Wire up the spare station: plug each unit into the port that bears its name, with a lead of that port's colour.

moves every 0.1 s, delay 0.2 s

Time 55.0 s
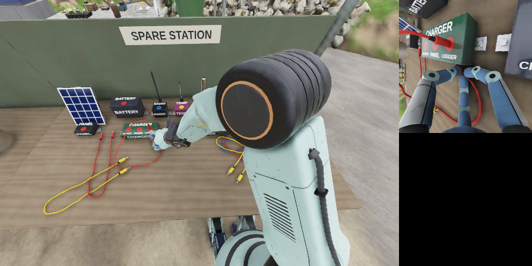C554 R447642338436570534561572467007t500482647i508501643m491501644e523527283 E497554

R501491499i511511504m491511504
R506486496i511511504m490511504
R511483494i504503501m496503501
R515484492i500499500m500499500
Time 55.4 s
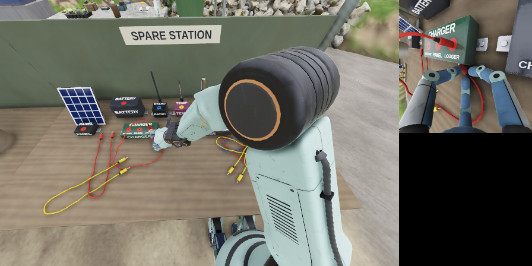C554 R447639338437570534561572467019t500482647i515509646m485509647e524526282 E497554

R516486491i498497499m502497499
R510492494
R504498498500499500500
hold
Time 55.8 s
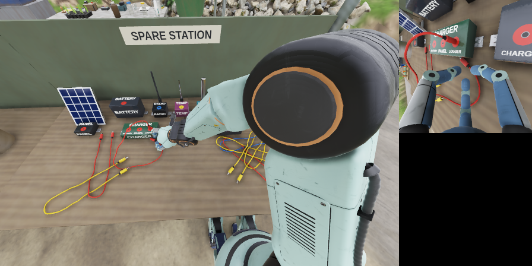C554 R453633335436569534561572467022t500482647i517510647m483510647e530520277 E497554

hold
hold
R494506504500501500500
R488513507
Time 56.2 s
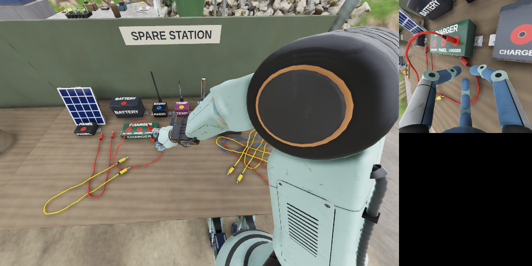C554 R454633334436569533561572468021t500482647i516509646m484509647e530520276 E497554

R485515508
R486512507
R490511505
R495511503
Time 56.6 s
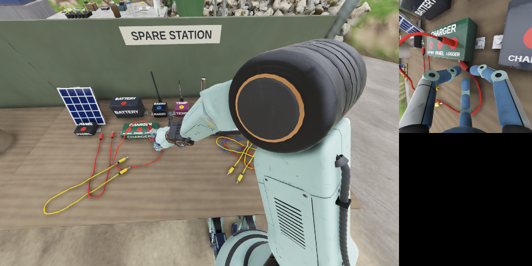C554 R449638337437570534561572467021t500482647i516509646m484509647e527523279 E497554

R498508502
R500505501
Ri500502501
Rm500503501
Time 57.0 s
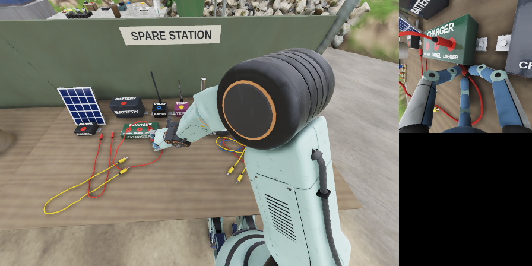C554 R447641338436569534561572467019t500482647i515507645m484507646e523527283 E497554

Ri501504502m500504501
Rm500505501
Ri489496499m510497500
Ri482492491m518493491
Ri484493491m516493491
Ri488495492m513496492
Ri489499495m511499495
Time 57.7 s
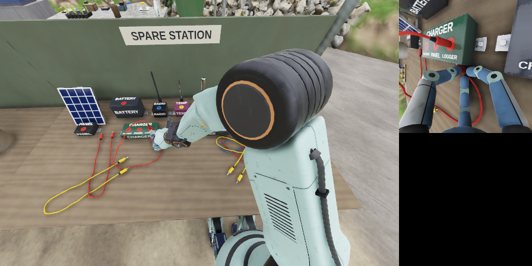C554 R447642338436569534561572467009t500482647i508503645m490503645e523527283 E497554

hold
hold
hold
hold
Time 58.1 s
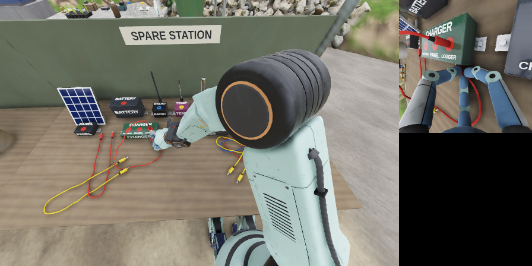C554 R447642338436569534561572467007t500482647i508501643m491501644e523527283 E497554

hold
R500496500i510509503m493509503
R501492499i511511504m491510503
R506487497i512511504m491510503
R511483494i504503501m496503501
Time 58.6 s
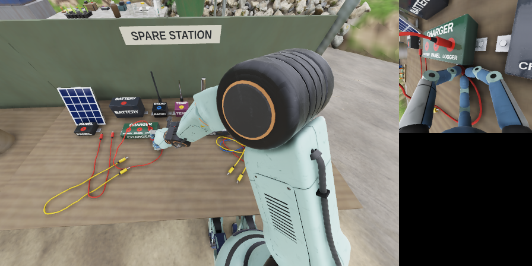C554 R447641338436569534561572467012t500482647i511505645m489506645e523527282 E497554

R515483492i499499500m501499500
R516486491i497497499
R510493494
R504498498
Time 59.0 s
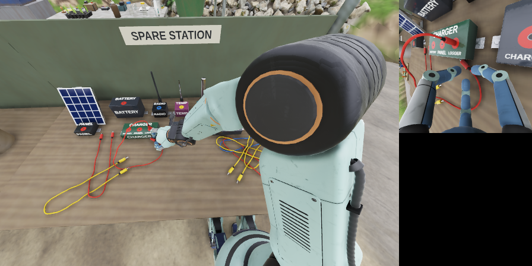C554 R452634336436569534561572467022t500482647i517511647m483510647e528522278 E497554

hold
hold
R497498499500503500500
R496497498500505500500
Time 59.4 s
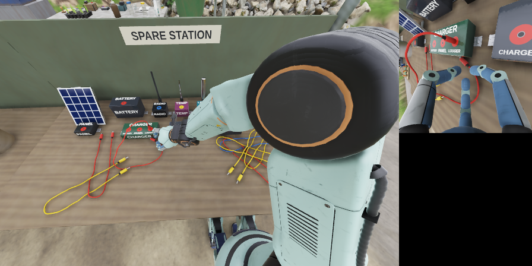C554 R454633334436569534561572467020t500482647i516509647m484510647e530520276 E497554

R497499497500504500500
R499502499
hold
hold
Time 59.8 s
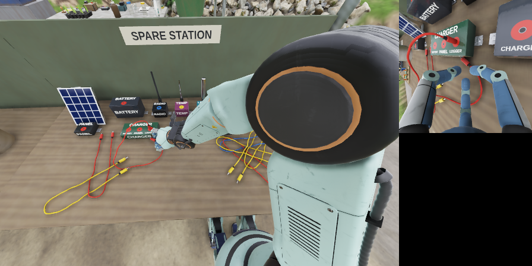C554 R453632334438569537559572464020t500482647i516509647m484510647e530519275 E497554

hold
R500498500
R500497500
R500499500
R500502500
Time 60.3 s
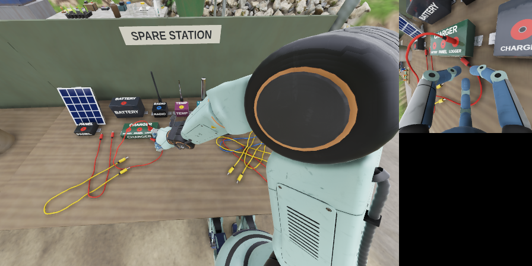C554 R453632334438569537559572464020t500482647i516509647m484510647e530519275 E497554

hold
R500502500
hold
hold
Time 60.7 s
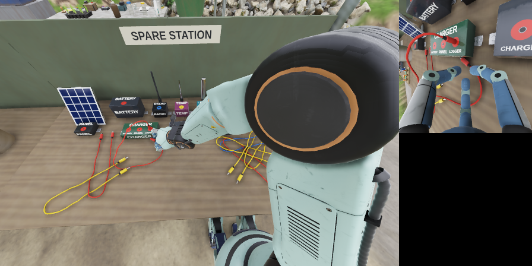C554 R453633334438569537559572464020t500482647i516509647m484510647e530519275 E497554

hold
R497506505500497500500
R493512509500494500500
R489515509500495500500
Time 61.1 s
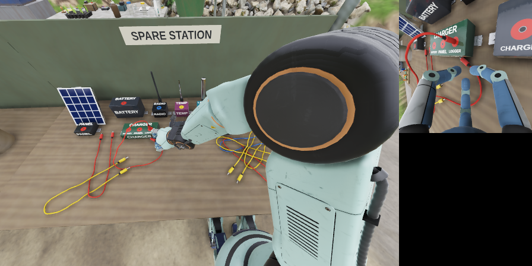C554 R453633334438569537559572464020t500482647i516509647m484510647e529520275 E497554

R488513507
R490511505
R495511503
R498508501
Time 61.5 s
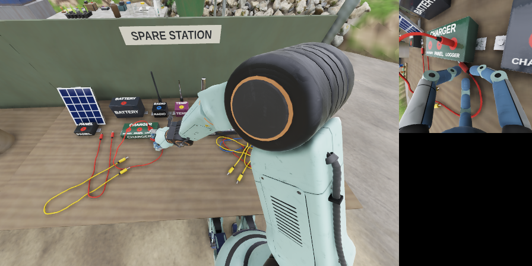C554 R448639337436569533561572468020t500482647i516509647m484510647e526525281 E497554

R500505500
hold
Ri500503501
R499504501i500504501m499504501
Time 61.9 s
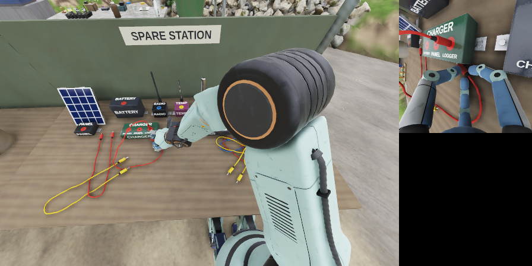C554 R447641338436569533561572468018t500482647i515506646m485506646e524527283 E497554

Ri501505502m499505502
Ri489496499m511496499
Ri482493491m518493491
R499503500i484494491m516494491
Ri490499495m510499495
hold
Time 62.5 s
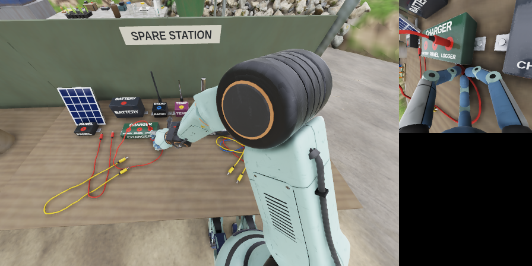C554 R447642338436569533561572468007t500482647i508502644m491502644e523527283 E497554

hold
hold
hold
hold
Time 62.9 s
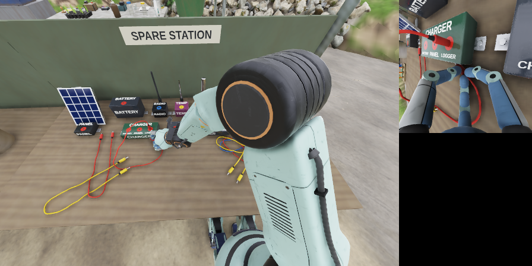C554 R447642338436569533561572468007t500482647i508502644m491502644e523527283 E497554

hold
R501484500
R502468500501498500500
R504459501506492499500
R506458503512485497500
R507461504515481495500
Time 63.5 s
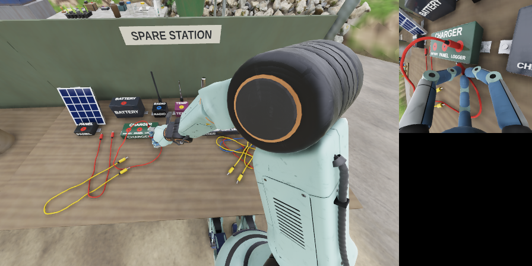C554 R448633338435569533562573471008t500482647i508502644m491502644e526524280 E497554

R507467504515480493500
R508473505515479491500
R508477505516479489500
R509482505516480487500
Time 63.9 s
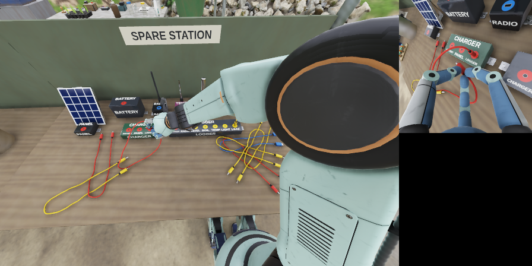C554 R450617340432567529571570505008t500482647i508502644m491502644e534517273 E497554

R509484505515480486500
R508487505515481485500
R508489505516481483500
R508491504515483482500
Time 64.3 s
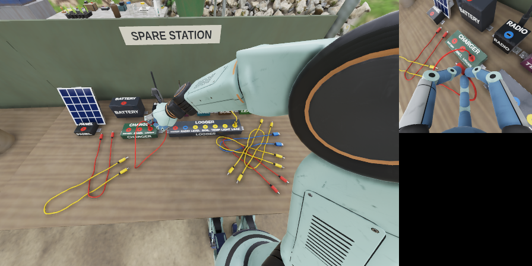C554 R454609342437573525576550542008t500482647i508502644m491502644e537514270 E497554

R508492504516483481500
R508493505516484481500
R509495505516484480500
R508497505516484480500
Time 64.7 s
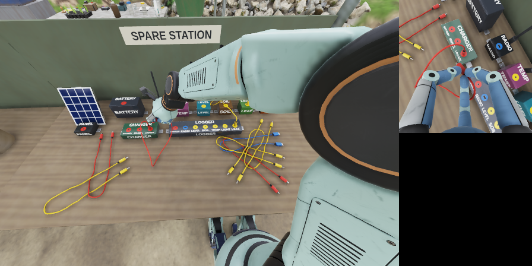C554 R458606344451582529570517570007t500482647i508503644m491502644e538513267 E497554

R508498505517485479500
R508500504517486479500
R508501504517486479500
R508504505517485479500
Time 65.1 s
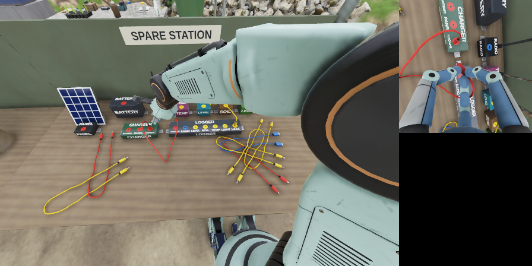C554 R462604347468586540551480584007t500482647i508503644m491502644e537513266 E497554

R508506505517485479500
R508508505517485479500
R508511505517485480500
R508518505515485481500
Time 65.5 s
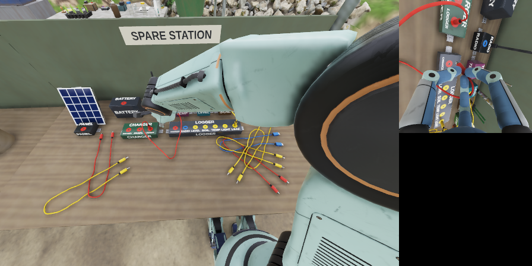C554 R465606349483581556521448583007t500482647i508503644m491502644e534513265 E497554

R509524505512487484500
R506527504507493491500
R504527502503497496500
R502518501
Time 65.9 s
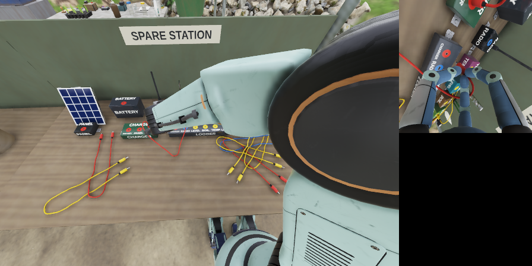C554 R469614351489572568490431572007t500482647i508503644m491502644e531515267 E497554

R501508501
R500503500
hold
hold
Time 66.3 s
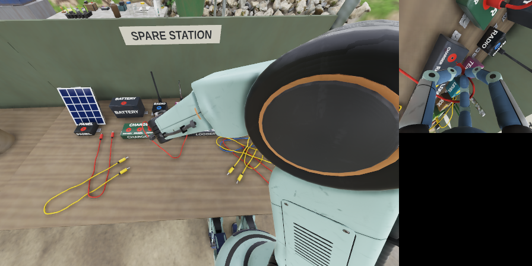C554 R470621352490572569488430571007t500482647i508503644m491502644e528517270 E497554

hold
R500504497500500501500
R499507495
R500508498
R501506502
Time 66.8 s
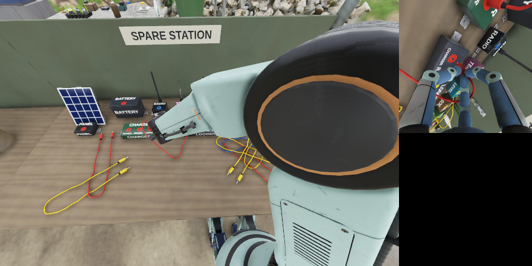C554 R470622351489572569488430571007t500482647i508503644m491502644e527517270 E497554

R502505504
R502505504
R501506501
R500506498
